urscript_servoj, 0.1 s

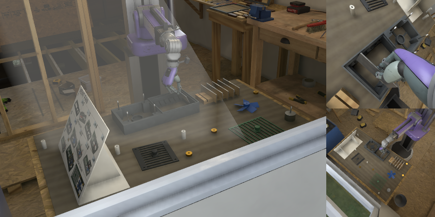R joints 1 86 39 -7 -82 71, 591 -2 108, -13 46 -88, 31 -82 -48, 0, tips 15 41 122, 23 56 121, 7 54 123, -8 29 64, -17 31 56. Torso joints 691. Base. Camera 2099 -446 870, -85 20 -48, 27 96 -7
servoj([0.0145, 1.5064, 0.039, -0.1306, -1.4243, 1.2329])
rq_move(255)
set_thumb([0.015, 0.041, 0.122])
set_index([0.023, 0.056, 0.121])
set_middle([0.007, 0.054, 0.123])
set_ring([-0.008, 0.029, 0.064])
set_little([-0.017, 0.031, 0.056])
set_torso([0.691])
set_base([0.000, 0.000, 0.0000])

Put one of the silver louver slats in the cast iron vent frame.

servoj([0.0117, 1.4969, 0.040, -0.1274, -1.4175, 1.2327])
set_thumb([0.014, 0.062, 0.112])
set_index([0.021, 0.048, 0.119])
set_middle([0.005, 0.043, 0.117])
set_ring([-0.009, 0.029, 0.062])
set_little([-0.017, 0.031, 0.057])
set_base([0.000, 0.000, 0.0001])
